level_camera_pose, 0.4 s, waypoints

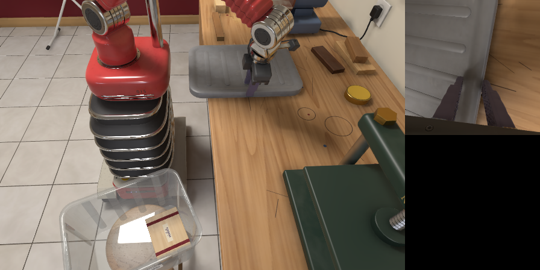R 161 574 673, -2 95 32, 5 33 -94, 37. Camera 1470, 0 78 63, 100 -1 0
R540644418498595532505533406037

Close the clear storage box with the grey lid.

R540646418
